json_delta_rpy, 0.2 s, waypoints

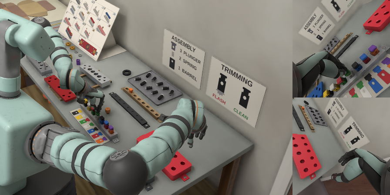R 452 -426 193, 0 0 -100, 99 17 0, 37, tips 13 14 105, 18 65 105, 3 64 106. L 424 29 70, 0 0 -100, -99 17 0, 0, tips 11 -36 104, 18 -41 105, 4 -42 105. Base. Camera -229 -843 934, 59 55 -60, 69 -72 3

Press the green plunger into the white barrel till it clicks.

{"right": {"position": {"x": -0.1, "y": 0.7, "z": 0.1}, "grip": 0.47, "thumb": {"thumb_x": 0.1, "thumb_y": -0.2, "thumb_z": 0.0}, "index": {"index_x": -0.1, "index_y": -0.1, "index_z": 0.7}, "middle": {"middle_x": 0.0, "middle_y": 0.1, "middle_z": 0.0}}, "left": {"position": {"x": -0.3, "y": 1.1, "z": -2.4}, "rotation": {"roll": -0.1, "pitch": 0.0, "yaw": 0.0}, "thumb": {"thumb_x": 1.0, "thumb_y": -1.0, "thumb_z": -1.0}, "index": {"index_x": -0.5, "index_y": 2.2, "index_z": -0.6}, "middle": {"middle_x": -0.6, "middle_y": 1.3, "middle_z": -0.7}}, "base": {"forward": 0.1, "left": 0.1, "turn_left": 0.0}}
